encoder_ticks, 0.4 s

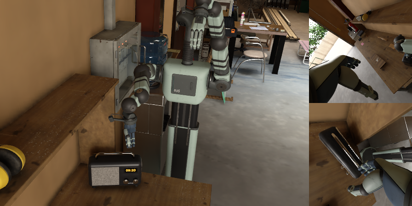R joints 115 -2 23 41 56 -70 118, 637 -178 249, 51 24 -82, -79 -25 -57, 50, tips 13 8 104, 18 70 105, 3 71 105, -10 71 102. L joints 158 -8 12 21 -33 -102 45, 465 61 712, 0 0 -100, -100 0 0, 81, tips 13 10 103, 18 -89 104, 3 -89 105, -11 -90 102. Torso joints 836. Camera 1818 171 1078, -88 -18 -44, -22 97 4
3353,2028,2304,2512,2684,1253,3391,50,13,8,104,18,70,105,3,71,105,-10,71,102,3846,1956,2187,2284,1676,888,2563,81,13,10,103,18,-89,104,3,-89,105,-11,-90,102,836

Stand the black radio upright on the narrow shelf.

3358,2038,2239,2574,2749,1346,3396,50,13,8,104,18,70,105,3,71,105,-10,71,102,3846,1956,2187,2284,1676,889,2564,81,13,10,103,18,-89,104,3,-89,105,-11,-90,102,836
